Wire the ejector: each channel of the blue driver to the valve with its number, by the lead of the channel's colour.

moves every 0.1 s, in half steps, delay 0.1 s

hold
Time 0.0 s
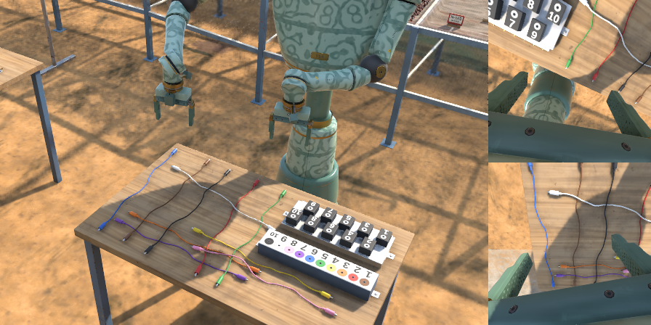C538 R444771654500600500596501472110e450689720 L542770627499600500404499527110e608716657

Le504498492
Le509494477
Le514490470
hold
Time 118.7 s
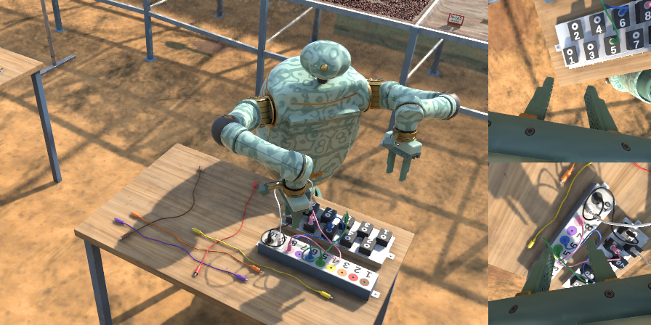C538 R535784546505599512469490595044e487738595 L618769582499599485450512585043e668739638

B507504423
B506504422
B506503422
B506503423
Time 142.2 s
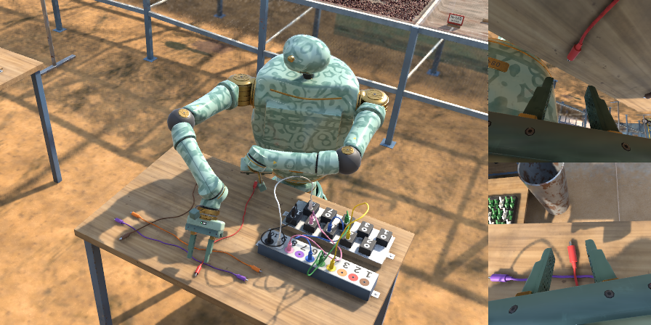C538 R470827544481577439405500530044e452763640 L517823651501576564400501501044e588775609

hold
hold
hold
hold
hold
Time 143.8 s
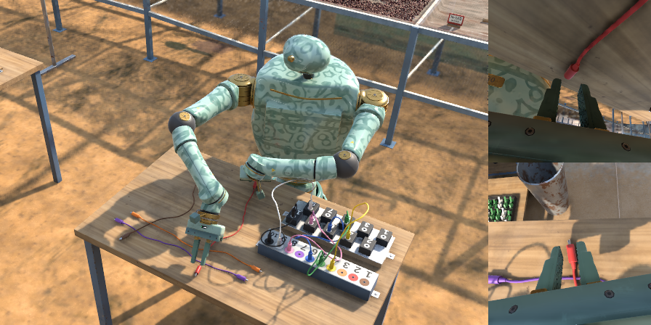C538 R470832544480576439405500530021e453766640 L517832652503577564400500505024e587780610

R501520502 L501520502
R501508502 L501508502
hold
hold
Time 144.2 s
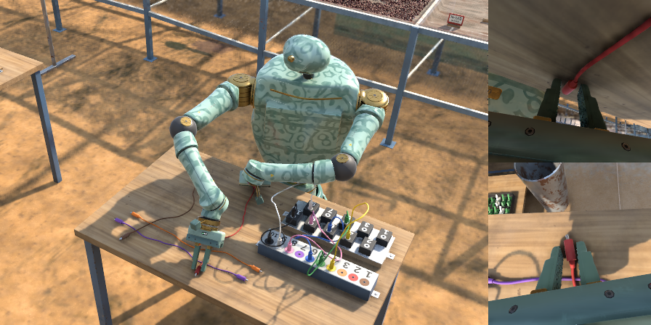C538 R470838544480576439405500531021e453770639 L517837652504577564400500506025e586784611

hold
R500498500500500500479 L501502502500500500476
hold
L501502502
hold
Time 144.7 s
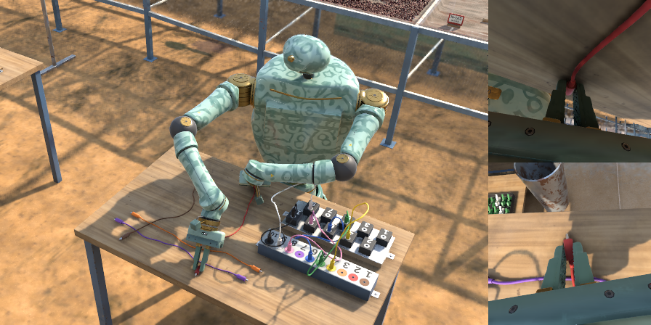C538 R470838544480576439405500531012e453770639 L517837652504576564400500506012e587784611

R501494502 L501498502
R501484504 L502488499
R502464506 L500466497
R501442507 L499440493
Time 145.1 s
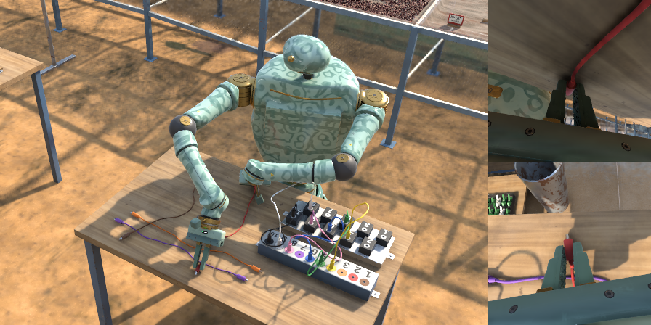C538 R470836544480576439405500531012e453769639 L517835651504577564400500506011e586783611

R501418510502502499500 L501420492498500501500
R501400510502502496500e489440512 L502402490497500503500
R497396515508508488500 L506396482490506506500
R495400528518516477500 L514402467477514514500
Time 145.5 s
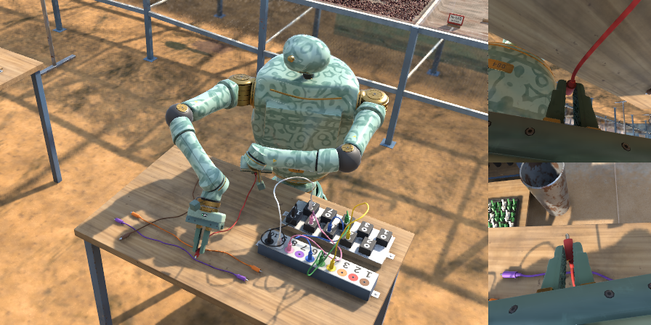C538 R470817546481577440405502532012e450759642 L518817649503578562400498507011e588772608

R492408540527526467500 L520410449465522521500
R492414553535534455500 L523416431453526529500
R498412559539538447500 L521418422446530532500
R506406560540540445500 L517412421445532533500e544442497
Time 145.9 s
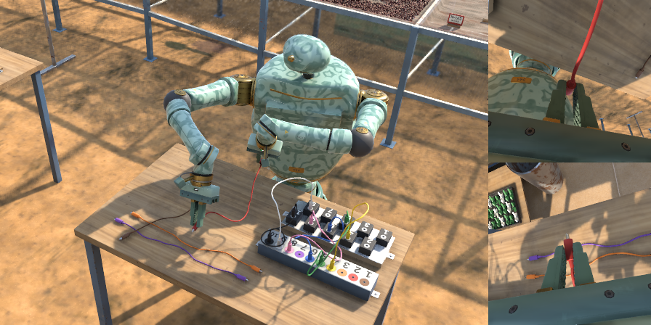C538 R469797556495592460418519553012e448748646 L522797636495593537405485526011e595754606

R509400558540540445500 L513404422445530531500e548452499
R512398552542538447500 L510402424448528531500e547460500
R514406548542538447500 L505410428446530532500e544480497
R516424541539538447500 L502428431446530532500
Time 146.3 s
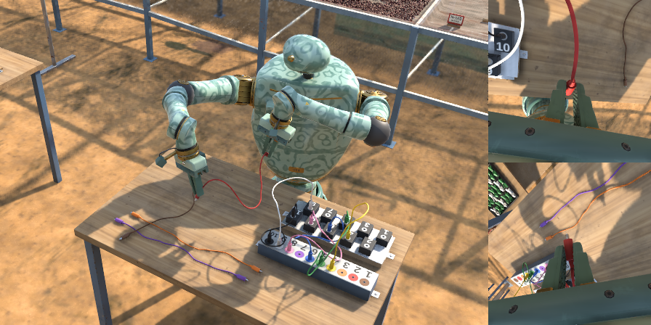C538 R471776568526595485447527581012e451740646 L524777619475597500419479555011e605743606

R514448535539538447500 L502452433446528532500
R513468531539536449500 L500472440448528531500
R511482522532530457500 L500484456457524526500
R506490513522522471500 L500488472469516519500e521554490
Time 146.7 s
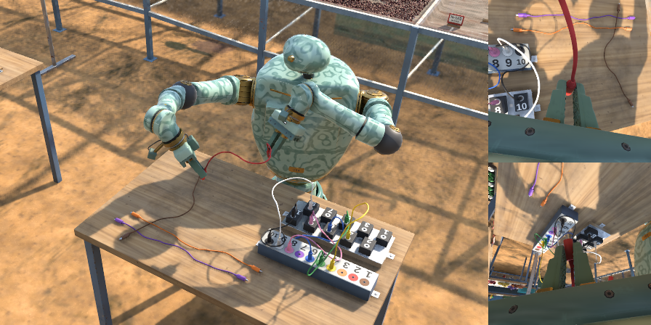C538 R474766575559581499481516597012e454739645 L524767605450582472438488577011e615749603

R502494509513512481500 L500492484482510510500
R501496504 L500496494493504504500
R501498502502502499500 L500500500
hold
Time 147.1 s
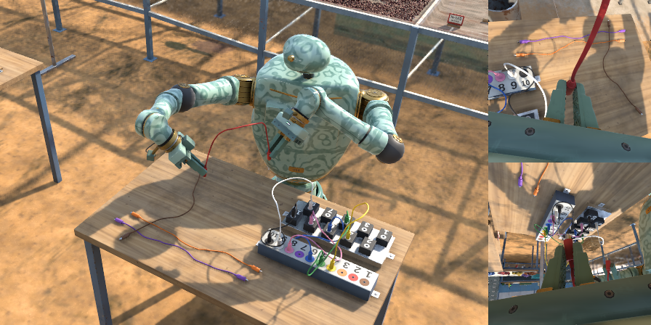C538 R474765576568574500490509599012e452742645 L524766602442575466443493582011e618757601

hold
hold
hold
hold
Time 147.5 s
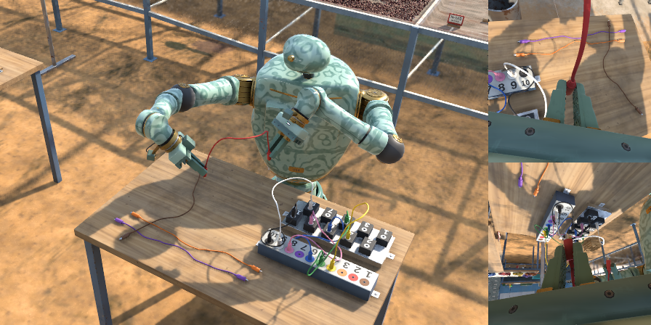C538 R474765576568574500491509599012e452742645 L524766602443575466443493582011e618757601

hold
hold
B501501502
B503503510
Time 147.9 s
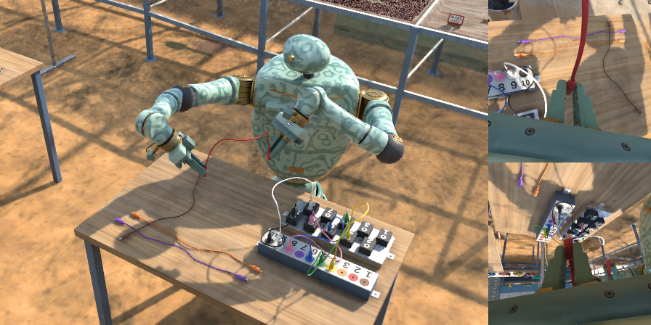C538 R474765576568574500490509599012e452742645 L524766602443575466443493582011e618757601

B506505520
B510508530
B513511539
B515513547
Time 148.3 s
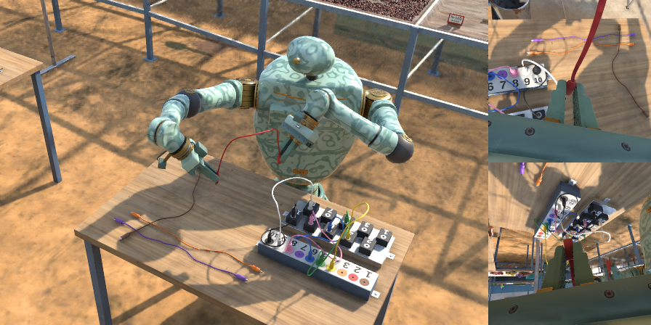C538 R486765566568574505484509598012e458742636 L534766596445575462438493578011e626757602

B517515553
B519516558
B519517561
B519517561
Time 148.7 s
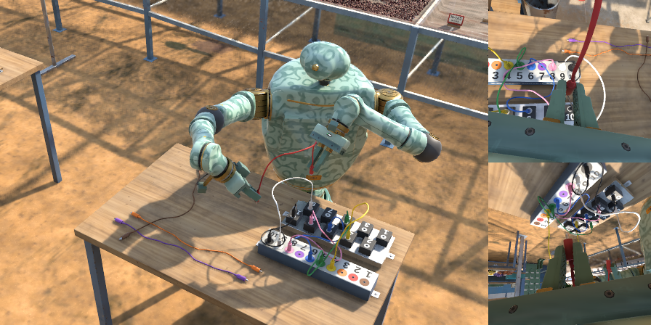C538 R518765546566574516467509594012e477742611 L560766584452575454425493566011e648757604

B519517560
B518515556
B516514550
B514512543
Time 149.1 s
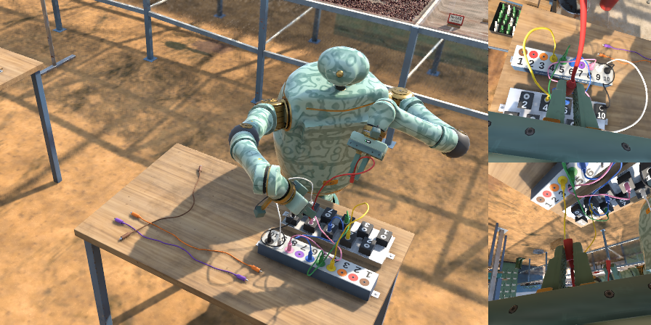C538 R554765531562574527451509587012e503742588 L589766576461575446415493552011e673757612

B512510536
B509507527
B505504516
B502502506
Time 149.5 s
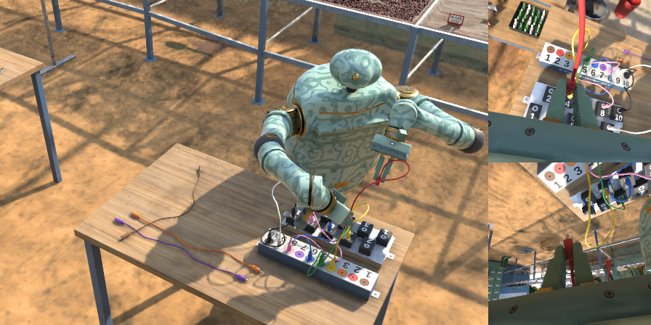C538 R576765526559574533443509581012e521742575 L606766574466575443410493543011e687757619

hold
hold
hold
hold
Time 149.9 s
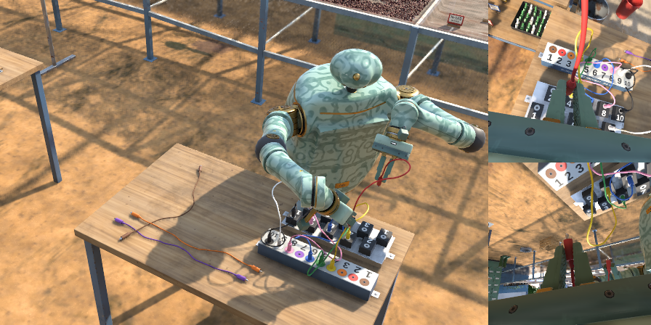C538 R576765526559574533442509581012e523742575 L606766574467575442410493543011e688757620

hold
hold
R500496503 L500496500
R501486502506504498500 L503486497494502500500
R503480500510506494500 L506480495487506500500
